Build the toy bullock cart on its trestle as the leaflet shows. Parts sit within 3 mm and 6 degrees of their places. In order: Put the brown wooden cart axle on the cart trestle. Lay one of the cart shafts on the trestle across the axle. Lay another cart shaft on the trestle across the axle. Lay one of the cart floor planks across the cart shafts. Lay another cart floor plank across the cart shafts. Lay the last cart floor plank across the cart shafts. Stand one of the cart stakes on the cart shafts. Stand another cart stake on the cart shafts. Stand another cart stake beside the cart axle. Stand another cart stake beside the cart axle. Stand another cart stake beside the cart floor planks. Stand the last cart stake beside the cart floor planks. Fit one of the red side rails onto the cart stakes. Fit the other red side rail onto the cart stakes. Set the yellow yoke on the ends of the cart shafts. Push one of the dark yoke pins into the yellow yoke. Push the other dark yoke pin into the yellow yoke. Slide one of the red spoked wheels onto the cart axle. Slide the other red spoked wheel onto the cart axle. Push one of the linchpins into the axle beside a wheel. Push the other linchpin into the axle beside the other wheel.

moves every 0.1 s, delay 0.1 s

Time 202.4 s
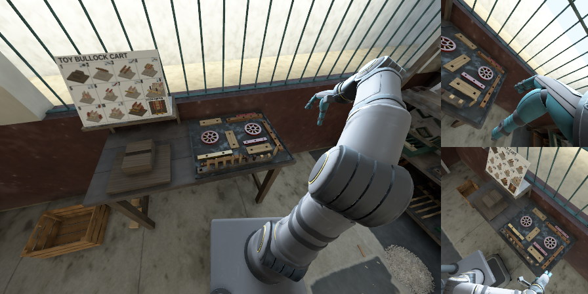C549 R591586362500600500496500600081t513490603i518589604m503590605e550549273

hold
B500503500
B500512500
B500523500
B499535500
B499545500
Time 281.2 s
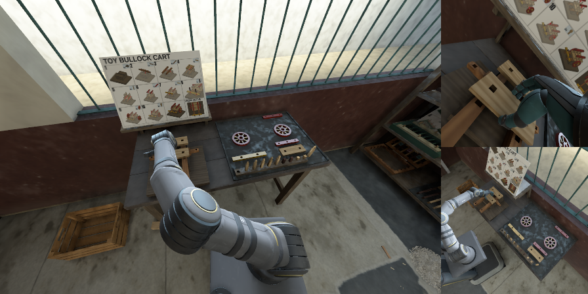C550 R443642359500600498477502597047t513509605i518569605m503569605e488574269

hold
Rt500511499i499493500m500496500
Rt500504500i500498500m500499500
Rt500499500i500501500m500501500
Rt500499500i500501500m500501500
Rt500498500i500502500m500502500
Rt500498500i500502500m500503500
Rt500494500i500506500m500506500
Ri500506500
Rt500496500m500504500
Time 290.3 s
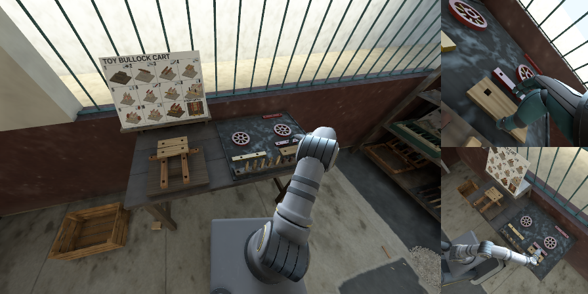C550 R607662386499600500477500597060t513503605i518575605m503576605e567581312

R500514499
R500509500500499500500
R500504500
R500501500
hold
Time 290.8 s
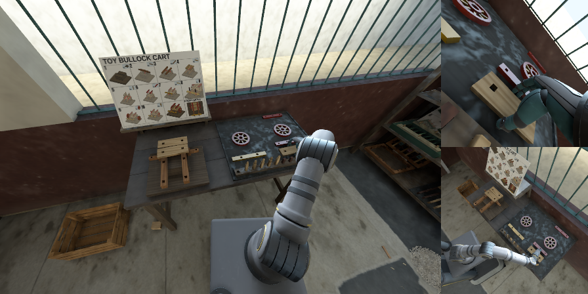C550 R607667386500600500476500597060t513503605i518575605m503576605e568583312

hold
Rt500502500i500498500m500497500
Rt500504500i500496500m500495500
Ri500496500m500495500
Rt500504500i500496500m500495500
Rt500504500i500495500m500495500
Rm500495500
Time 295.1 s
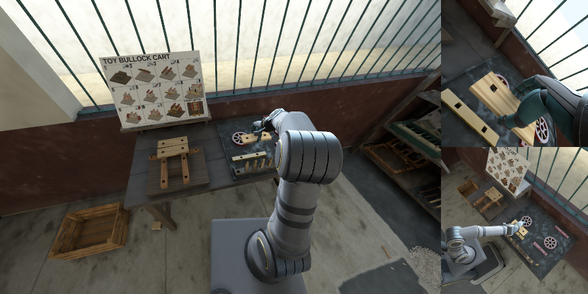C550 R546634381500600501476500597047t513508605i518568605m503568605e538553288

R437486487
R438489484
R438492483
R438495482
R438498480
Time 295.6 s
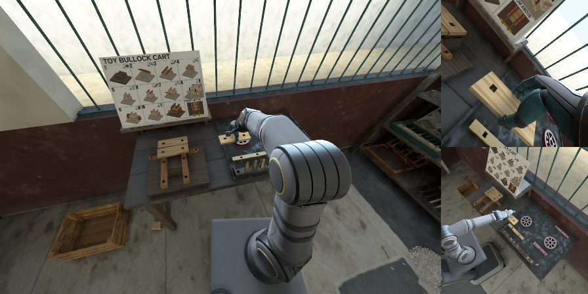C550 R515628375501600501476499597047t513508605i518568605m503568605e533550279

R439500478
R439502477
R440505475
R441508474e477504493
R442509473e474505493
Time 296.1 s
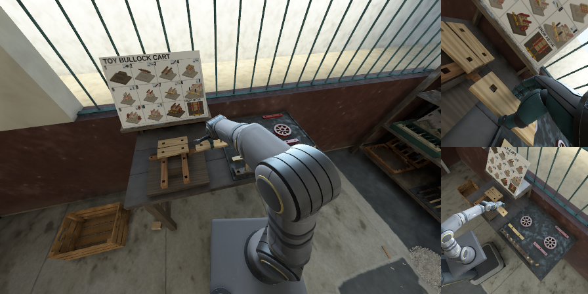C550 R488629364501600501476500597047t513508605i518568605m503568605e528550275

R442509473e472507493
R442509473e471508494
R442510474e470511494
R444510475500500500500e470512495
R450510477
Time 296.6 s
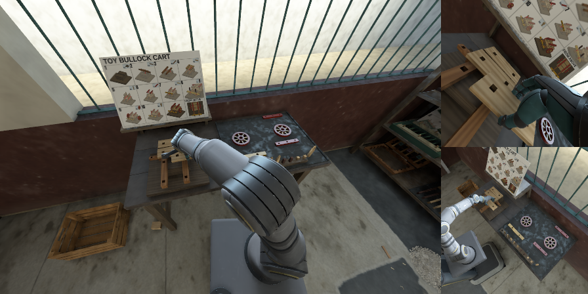C550 R464633354501600501476500597047t513508605i518568605m503568605e515553272

R461510481
R473511487
R485508493
hold
hold
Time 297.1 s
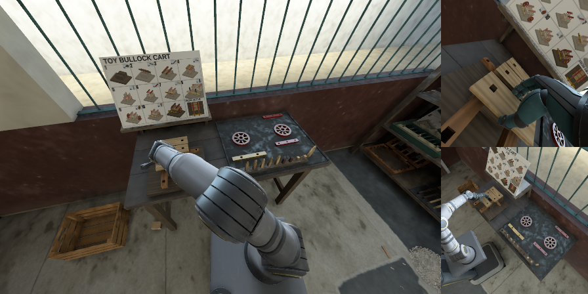C550 R447638346501600500476500597047t513508605i518568605m503568605e506558270

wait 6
R502499501
hold
hold
hold
hold
R501502501
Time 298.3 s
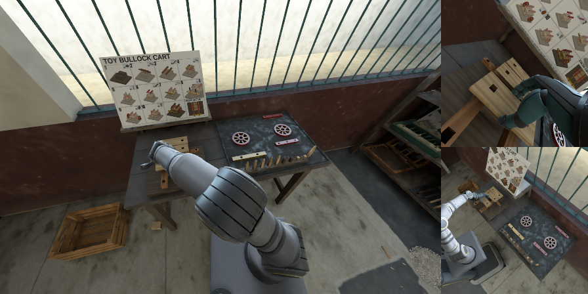C550 R447638346501600501476500597047t513508605i518568605m503568605e505558270

R502504501499501500500t502515498i499491499
R502506501
R502506501
R501506501
R501505501
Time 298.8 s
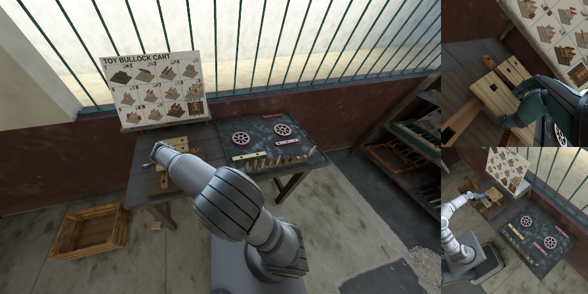C550 R447641346501600500477501597047t514509604i517568605m503568605e505559271

R501504501
R501503500
Rt499515498m501495499
hold
hold
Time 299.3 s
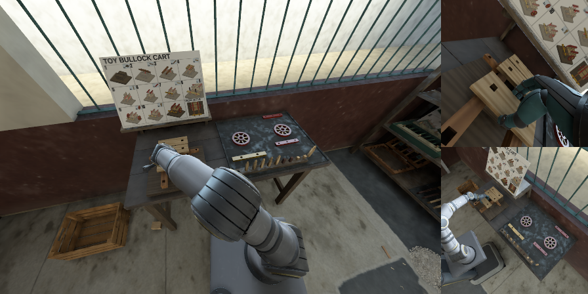C550 R447642346501600500477501597047t514509604i517568605m503568605e504559271

Rt500507500i500495500m500497500
Rt501500500i499500500m499500500
Rt501499500i500501500m500501500
Rt501499500i500502500m500502500
Rt500498500i500502500m500502500
Rt500498500i500503500m500503500
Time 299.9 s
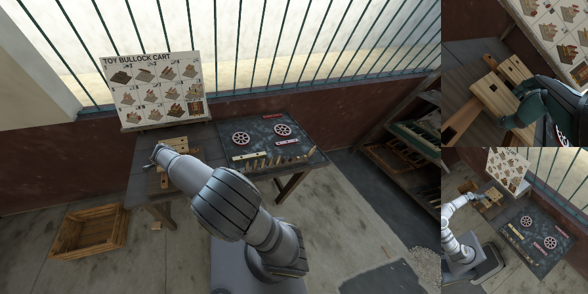C550 R447642346501600500477500597052t514506604i517570605m503570605e504559271

Rt500494500i500507500m500507500
Rt499496500
Ri501504500
hold
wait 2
R501499500503500500500
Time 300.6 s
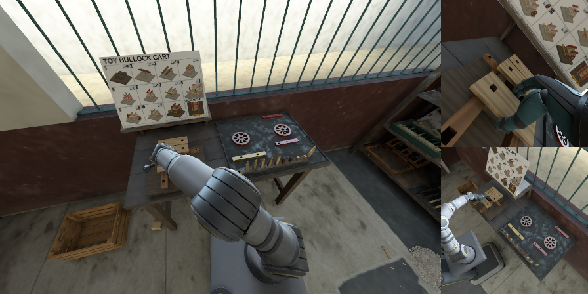C550 R447642346501600500477501597063t513502604i518577605m503577605e504559271

R502498499508500502500
R503498498513500503500
R503497497515500504500
R503497498512500503500
R503498501507500502500
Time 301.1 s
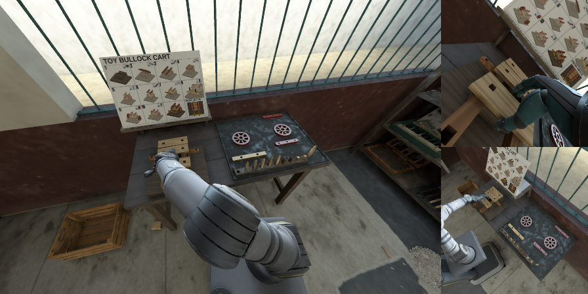C550 R447642346498599513477487597063t513502604i518577605m503577605e502560264

R502499506
R500499511
R499499512
R499499511
R499500508
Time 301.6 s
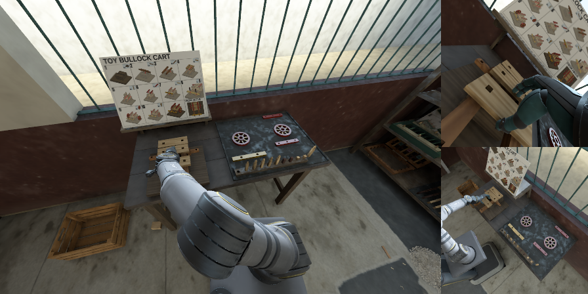C550 R447641349497598519477481596063t513501604i518577605m503577605e500561262

R499500507
R500500506
hold
hold
hold
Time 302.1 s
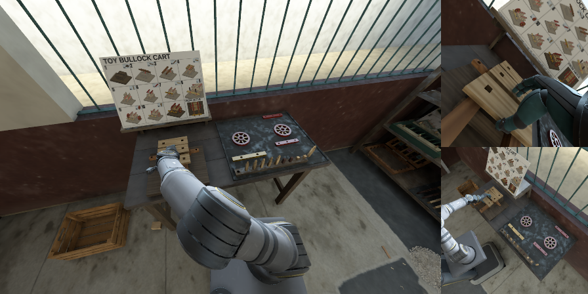C550 R447641351497598519477481596063t513501604i518577605m503577605e499562264

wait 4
R499500503
R498500506501499500500
R498500508
R499500507
R499500505
hold
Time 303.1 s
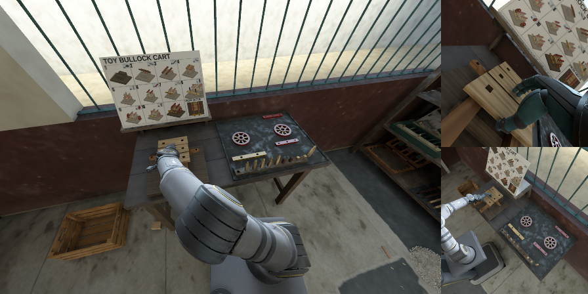C550 R446642353497598519477480595063t513501604i518577605m503577605e498563265

hold
hold
R503491495
R504485491
R503485491
R502493495
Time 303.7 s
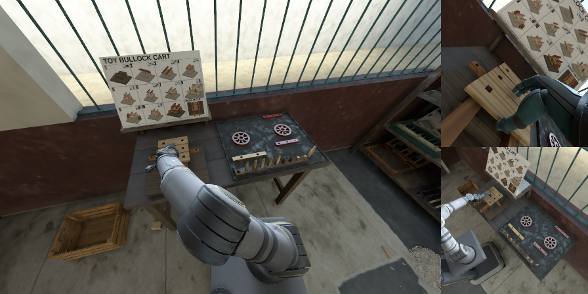C550 R446639352496598520477480595063t513501604i518577605m503577605e500561264

hold
hold
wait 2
Rt499499500i499502500m500495499
Rt500495500i498506500m500481493
Rt500491500i496510500m501464475
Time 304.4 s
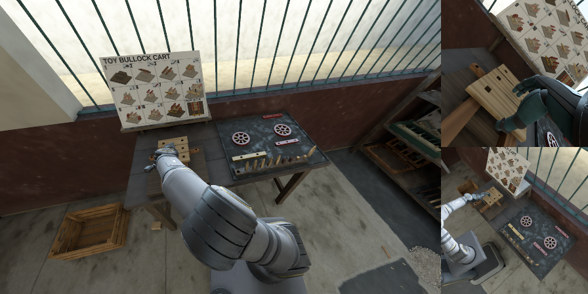C550 R447638351497598520477480595063t513501604i518577605m503576605e501560264

Rt500490499i496510499m502465462
Rt500493499
Rm501493482
Rm500498494
Rm500500495
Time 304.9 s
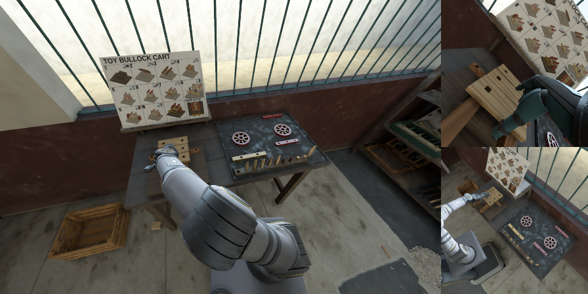C550 R447638351497598520477480595059t513490604i513588604m505537567e501560264

hold
Rm500500501
Ri502502500m499504518
Ri504502500m498524537
Rm499544538
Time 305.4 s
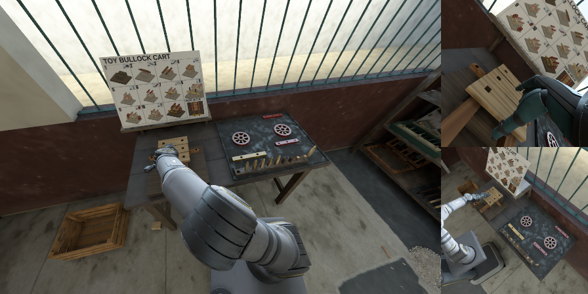C550 R447638351497598520477480595059t513490603i514588604m505536567e501560264

Rm500545525
Ri501500500m499531509
Rm500518501
hold
Rm500505499
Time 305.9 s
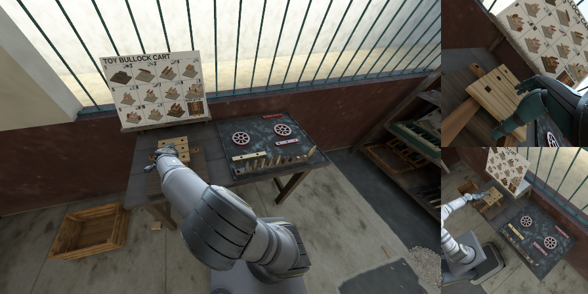C550 R447638351497598520477480595081t513490603i517588605m503585606e501560264

Re504498505
Re507496510
R501499501e510494514
Re511494515
R500495499501502500500t500504501i500495501m500495500
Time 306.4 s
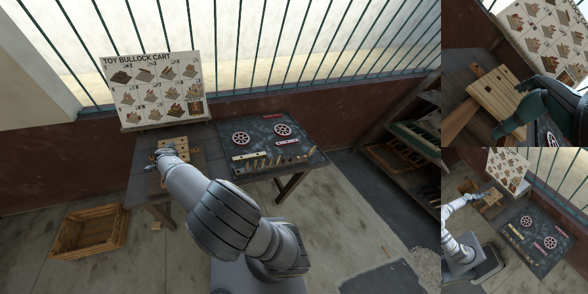C550 R447638351497598519477480595081t513490603i517588605m504590605e503559266

R499489495503505501500t500510501i500495501m500489500e506496499
R497486487506509501500t500508501i500496500m500495500e501498488
R496490479509513502500t500506500i500501499m500495500e495501481
R494495474511515502500m500497500e489506476
R493498472512516501500i501503498m500497500
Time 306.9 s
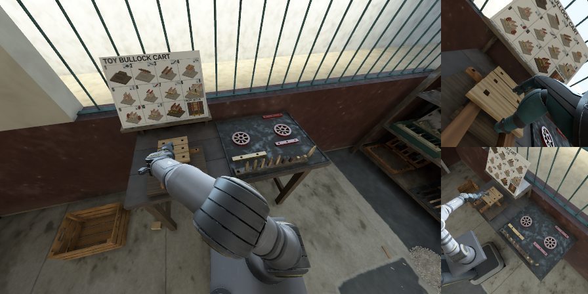C550 R445634347498597526486474596070t513499605i517579607m504582605e505558265

R493499472513516501500t500504501i501505499m500499500
R493500472512516500500t499500500i501507498m500499500
R494503475510514500500i500503498
R495507481508511499500t500498500
R497509488506508499500i500500499
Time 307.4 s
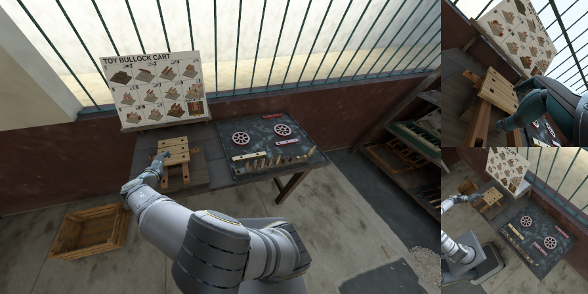C550 R442633336505590543509457590068t512501605i518583606m504579605e498563255

Ri500502499
Ri500503498
Ri500506498
R501500501t500506500i500504499m500498500
Rt500511501i500499500m500496500
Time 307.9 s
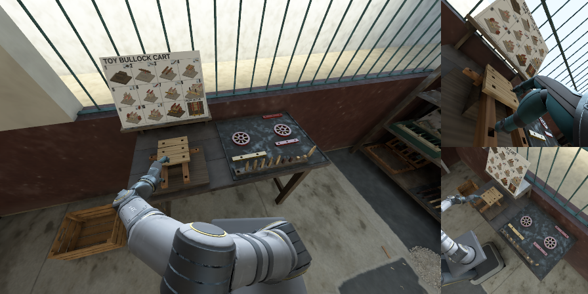C550 R441636332509588547515452586068t513499605i517580607m504579605e494567253

Rt500514501i500497501m500495500
Rt500512500i500496501
Rt500492499i500506498m500503500
Ri500506498
Ri500505498
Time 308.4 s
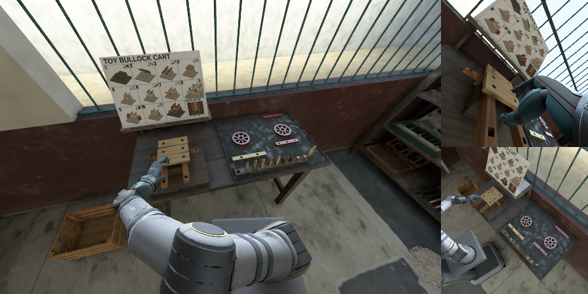C550 R441636332509588547515452586056t513509605i517578607m504576605e494567253

Ri500504498m500502500
R501502500
R500508498
R500512497t500504500i501506499m500499500
R500512498t500510501i500502500m500497500
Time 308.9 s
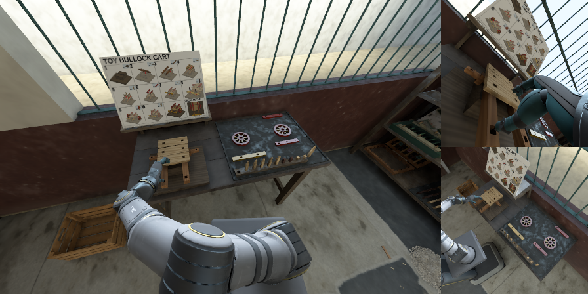C550 R441637332509588547515452586066t513500605i517579607m504579605e494567253

R500509500t501515501i500498501m500495500
Rt501512500i500495501
R499501501t500492499i500498499m500503500
Rt500487499i500499499
Rt500484499i500503498
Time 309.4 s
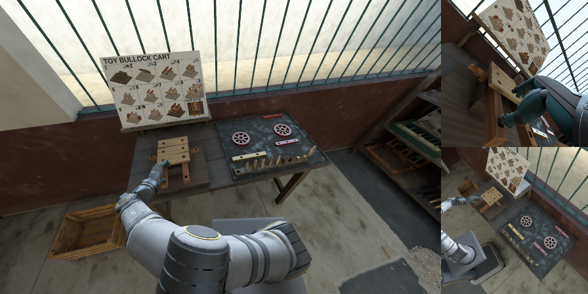C550 R441640332509588547515452586055t513509605i517576608m504576605e492569252

Rt500488498i500500498
R501498500t500489498i501504498
R501492499i501504498
R501488499t499490498
R501486499i500502499
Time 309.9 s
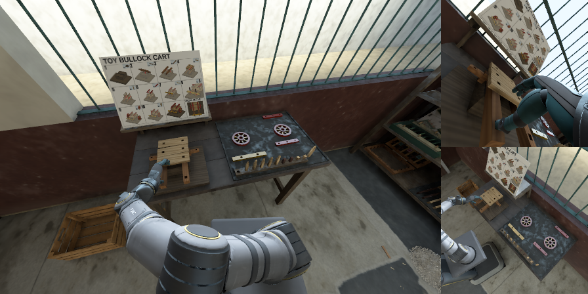C550 R441639332509588547515452586065t515501605i518578606m504579605e492569252

R500488498
Rt499502501
R501497501t500506501
Rt500507501
hold
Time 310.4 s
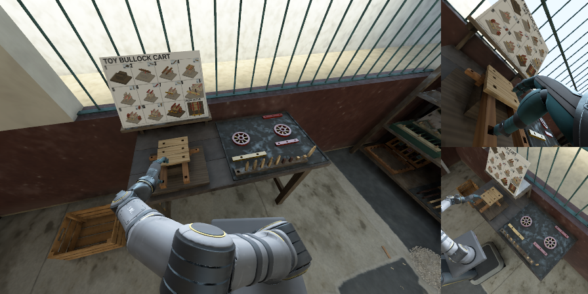C550 R441636331509588547515452586070t513496604i518579605m504579605e494567253

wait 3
R500497502
R499495503
R499498503
R500503502
R501505501
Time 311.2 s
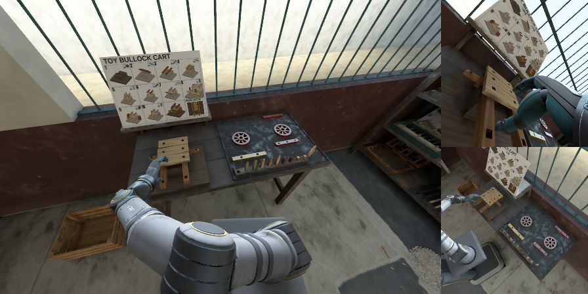C550 R440635332509588547515452586067t513500604i518579605m504579605e494567253

hold
hold
hold
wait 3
R501505501500500501500
R501510501
